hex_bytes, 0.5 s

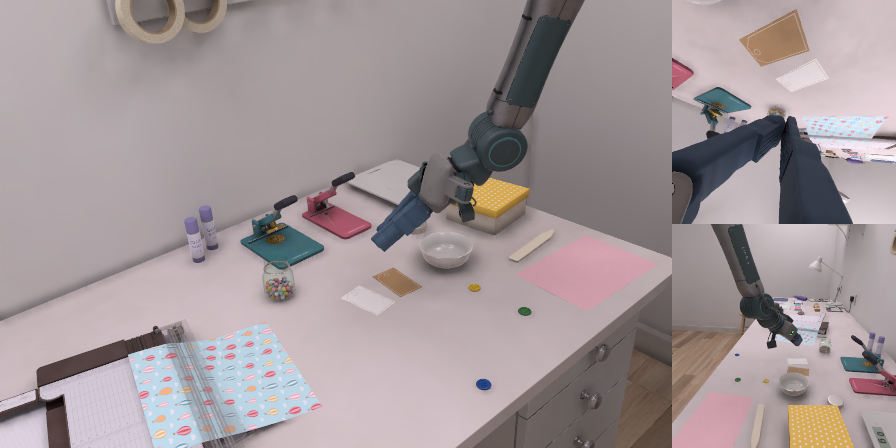R 37 519 903, -74 67 2, -10 -7 -99, 2. Camera 630, -4 47 88, 100 8 0

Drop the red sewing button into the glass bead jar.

48882AC367907CF7E6FFF
